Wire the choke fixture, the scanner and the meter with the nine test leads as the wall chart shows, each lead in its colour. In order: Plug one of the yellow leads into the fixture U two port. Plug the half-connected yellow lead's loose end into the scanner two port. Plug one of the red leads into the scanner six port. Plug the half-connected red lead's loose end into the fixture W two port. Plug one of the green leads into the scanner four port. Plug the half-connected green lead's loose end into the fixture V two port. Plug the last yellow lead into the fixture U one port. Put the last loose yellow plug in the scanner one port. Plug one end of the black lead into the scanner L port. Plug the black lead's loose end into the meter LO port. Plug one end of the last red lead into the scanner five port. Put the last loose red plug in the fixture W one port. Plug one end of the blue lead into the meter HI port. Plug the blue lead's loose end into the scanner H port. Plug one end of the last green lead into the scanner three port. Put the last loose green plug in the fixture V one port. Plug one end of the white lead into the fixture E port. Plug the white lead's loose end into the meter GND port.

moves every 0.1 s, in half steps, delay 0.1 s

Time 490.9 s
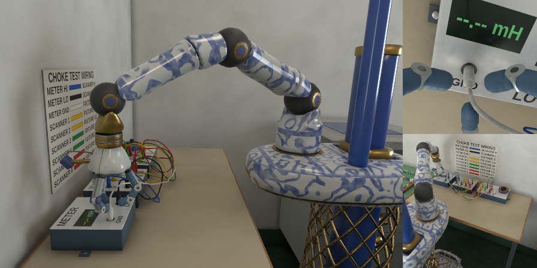C512 R446577416500600500523500597043t500469635i525515634m475514634e516484449

R515406483t500483509i516509510m484509510
R523404471t500480505i516509506m483510506
R531408464t500480502i517510503m483510503
R539414459t500480500i517510501m483510501
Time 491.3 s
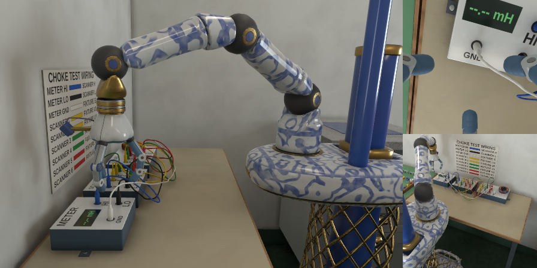C512 R450557411500600500523500597088t500446647i544526647m455526647e522475449

R548422459501498498500t500489500
R557440475501484498500t500496499
R564462498501468498500
R556490531501456498500
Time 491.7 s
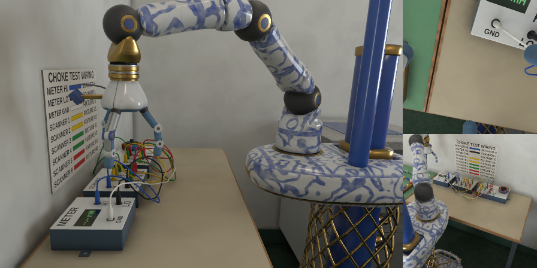C512 R462542404500600500514500599119t500432647i558534647m442534647e531465449

R546512555499450497500
R536512567499444497500
R530506569501442498500
R526502569501440498500
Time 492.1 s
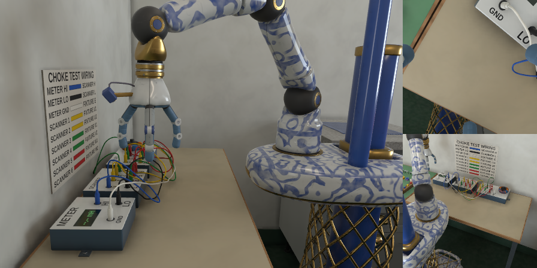C512 R471543416500600500475500597119t500432646i559534647m442534647e538454460

R522498567501438498500
R520496566501438498500
R519494565501436498500
R518494563503436499500
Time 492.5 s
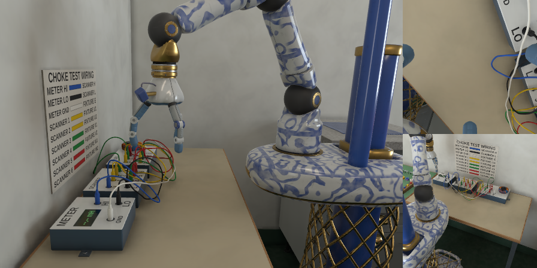C512 R476542431500600499433500574119t500432646i559534647m442534647e543447470

R516494562503436499500
R516494562502436496500
R518494563502436496500
R518494563501434498500
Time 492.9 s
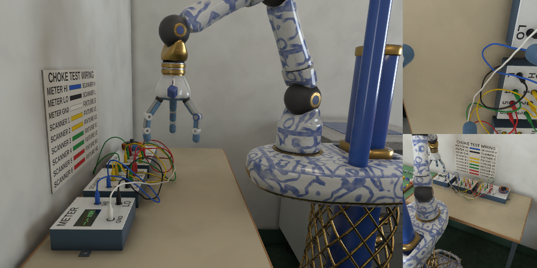C512 R480541445500600500406500533119t500432646i559534647m442534647e548443478

R518494563501434498500
R518494563501436498500
R518494563501438498500
R519494565501438498500
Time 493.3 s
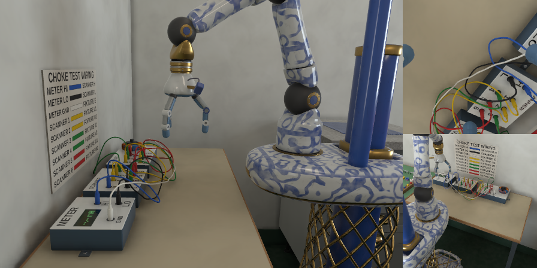C512 R484540459500600499401500483119t500432646i559534647m442534647e554440485

R518494567501438498500
R518492567503438499500
R519492570503442499500
R521494573501444498500
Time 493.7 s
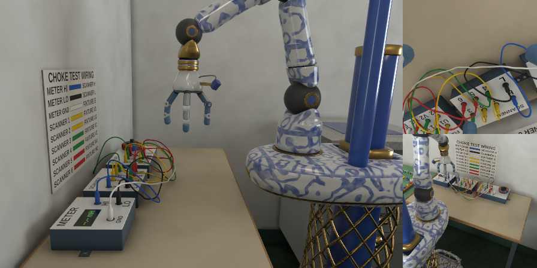C512 R488538474500600500420500440119t500432646i559534647m442534647e560438490

R519494573501448498500
R518494563501458498500
R516494553501470498500
R511496537501480498500
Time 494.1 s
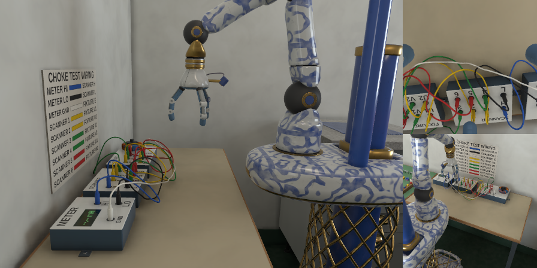C512 R492537489500600499446500416119t500432646i559534647m442534647e566437493

R504498522503490499500
R502498510503496499500
hold
R500500500500500500500
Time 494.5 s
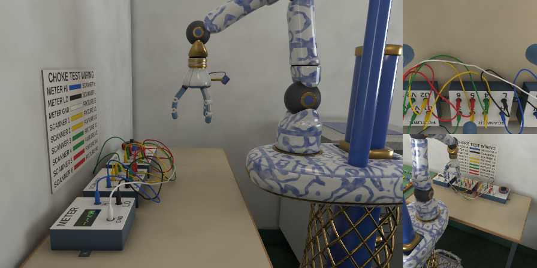C512 R493536493501600500453501412119t500432646i559534647m442534647e566437493

hold
hold
hold
hold
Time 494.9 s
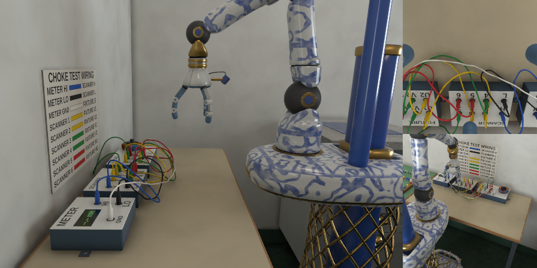C512 R493536493501600500452500412119t500432646i559534647m442534647e566437493

hold
hold
hold
hold
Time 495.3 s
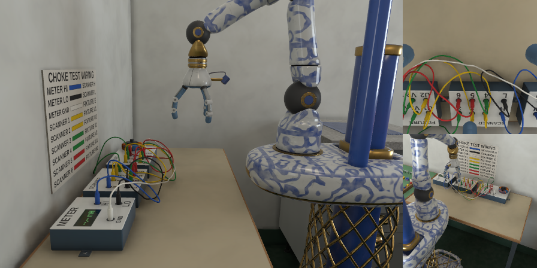C512 R493536493501600500452500412119t500432646i559534647m442534647e566437493

done
